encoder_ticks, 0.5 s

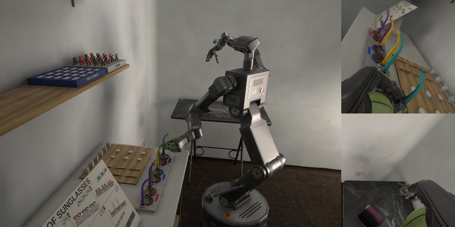R joints 118 43 -78 100 -95 98 -124, 481 -179 453, 0 0 -100, 100 0 0, 96, tips 15 -12 123, 21 106 124, 4 106 125, -13 107 122, -28 104 102. L joints 46 -2 131 120 41 -55 -3, 115 634 72, 68 66 -32, 71 -71 4, 0, tips 16 -39 125, 25 -52 126, 8 -54 125, -10 -43 56, -22 -42 51. Torso joints 454. Base. Camera -957 1519 782, 71 -62 -34, -65 -76 1
3394,2542,1166,3187,966,3157,634,96,15,-12,123,21,106,124,4,106,125,-13,107,122,-28,104,102,2574,2028,3535,3416,2511,1420,2015,0,16,-39,125,25,-52,126,8,-54,125,-10,-43,56,-22,-42,51,454,0,0,2048

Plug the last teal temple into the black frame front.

3394,2539,1166,3186,965,3158,635,96,15,-12,123,21,106,124,4,106,125,-13,107,122,-28,104,102,2561,2024,3539,3387,2533,1439,1998,0,22,-80,101,18,-30,115,4,-36,114,-10,-43,55,-21,-41,51,454,0,0,2048
